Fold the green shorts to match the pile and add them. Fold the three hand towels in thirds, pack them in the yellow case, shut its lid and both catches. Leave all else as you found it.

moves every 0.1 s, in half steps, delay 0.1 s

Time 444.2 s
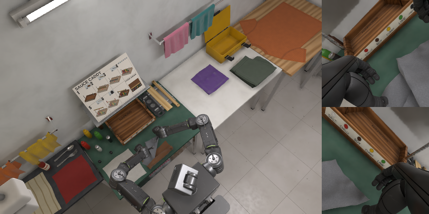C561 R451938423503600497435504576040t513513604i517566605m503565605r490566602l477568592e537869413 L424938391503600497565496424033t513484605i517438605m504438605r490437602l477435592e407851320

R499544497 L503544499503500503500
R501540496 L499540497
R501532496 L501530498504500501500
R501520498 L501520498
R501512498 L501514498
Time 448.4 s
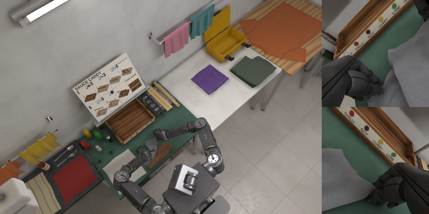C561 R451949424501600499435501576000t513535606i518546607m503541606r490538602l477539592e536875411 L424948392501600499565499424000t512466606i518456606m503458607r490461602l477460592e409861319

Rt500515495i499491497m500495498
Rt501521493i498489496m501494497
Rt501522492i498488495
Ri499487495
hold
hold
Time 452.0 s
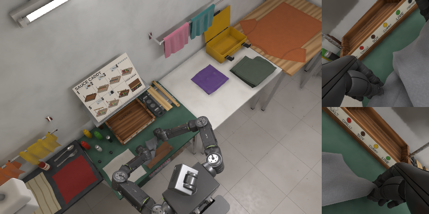C561 R452942423499600501435498576000t514538605i520547607m504541607r490538602l477539592e539872412 L423942392499600501565501424000t512466606i518456606m503458607r490461602l477460592e407856318

R507458494505500504500 L498458499505500504500
R507458494505500504500e508478507 L499460497505500504500
R505458493e508478507 L498458499505500504500
R505462493503500503500 L496460499
R504472495 L498470499503500503500
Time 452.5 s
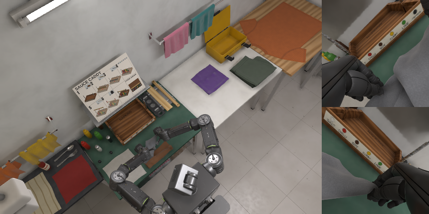C561 R453933422496600504435494576000t514538605i520547607m504541607r490538602l477539592e542868414 L423933392496600505565506424000t512466606i518456606m503458607r490461602l477460592e405851317

hold
R501494496502500501500
R501498498
hold
hold
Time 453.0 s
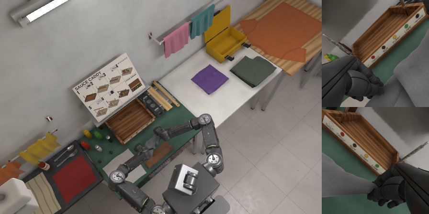C561 R453931422495600505435493576000t514538605i520547607m504541607r490538602l477539592e542867414 L422931392495600505565507424000t512466606i518456606m503458607r490461602l477460592e405850317

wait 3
R504484495502500501500 L502484494502500501500
R505468493503500503500 L503468493504500501500
R507454492505500504500 L503454493505500504500
R506450490505500504500 L503452493505500504500
R506450490507500505500 L503452493507500505500
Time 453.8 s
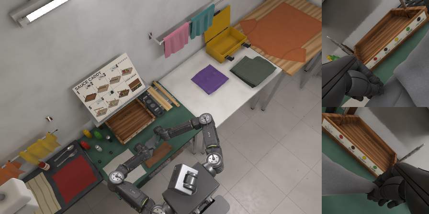C561 R453928421494600507435491576000t514538605i520547607m504541607r490538602l477539592e544866414 L423927392494600507565509424000t512466606i518456606m503458607r490461602l477460592e404848315

R506452490507500505500 L503452493507500505500e498470495
R508452490507500505500 L503452493505500504500
R508450490505500504500 L503450493505500504500
R508450490505500504500 L505450493505500504500
R506450490505500504500e507476505 L503450493507500505500
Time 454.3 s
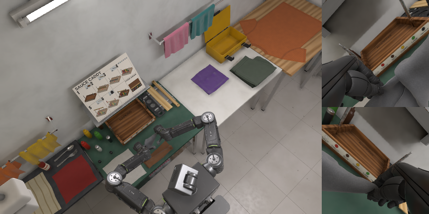C561 R455917420491599511436485575000t514538605i520547607m504541607r490538602l477539592e547863415 L423918391491599511564514425000t512466606i518456606m503458607r490461602l477460592e403842313

R506448491507500505500 L503448493506500507500
R506442491508500507500 L503442493508500507500
R506438491508500507500 L505438493508500507500e501466492
R507436492510500508500 L505436493510500508500e500464489
R507438492510500508500 L505438493510500508500e500468489
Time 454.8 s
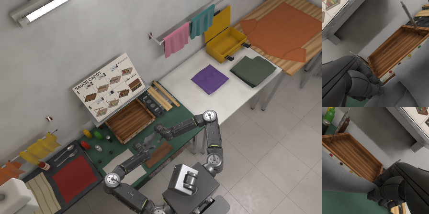C561 R456905418486598516436479574000t514538605i520547607m504541607r490538602l477539592e550857416 L424905390486598516563521426000t512466606i518457606m503459607r490461602l477460592e402834310

R507438492510500508500 L505438493510500508500e502468490
R506438491508500507500 L506438491508500507500e501468487
R506438491509500506500 L506438491508500507500e506456490
R506438491510500506500e506466502 L506438491510500508500e514446493
R506436491510500508500e504454501 L505436493510500508500e514444491
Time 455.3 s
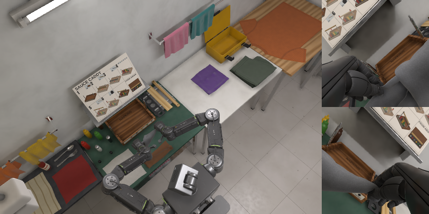C561 R457892417481596522438470572000t514538605i520547607m504541607r490538602l477539592e552852417 L424892389481595523562530427000t512467606i518457606m503459607r490461602l477460592e403826308

R507436492510500508500e506446500 L505436493510500508500e517442490
R507440494508500507500e504448500 L505440493508500507500e521442491
R505458493507500505500e503462499 L502458494e517456494
hold
R501492496
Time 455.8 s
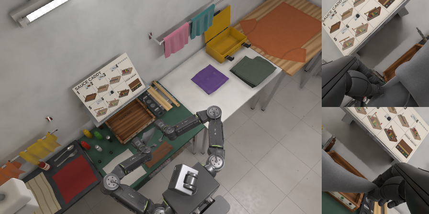C561 R458881417476593528439463571000t514538605i520547607m504541607r490538602l477539592e553844417 L425881388476593528560537429000t512467606i518457606m503459607r490461602l477460592e406816306

L501498498
hold
hold
hold
hold
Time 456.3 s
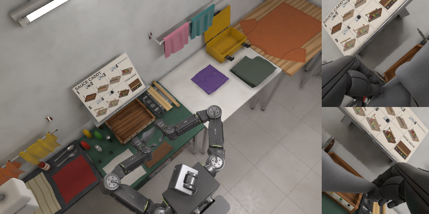C561 R458880416476593529440463570000t514538605i520547607m504541607r490538602l477539592e553843417 L425880388476593528560537429000t512467606i518457606m503459607r490461602l477460592e407815306

L501498496
hold
hold
hold
hold
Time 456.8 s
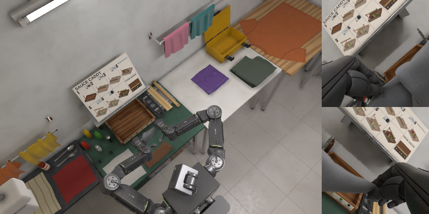C561 R458880416476593528440463570000t514538605i520547607m504541607r490538602l477539592e553843417 L425880388476593528560537429000t512467606i518457606m503459607r490461602l477460592e407815306

hold
hold
hold
hold
hold
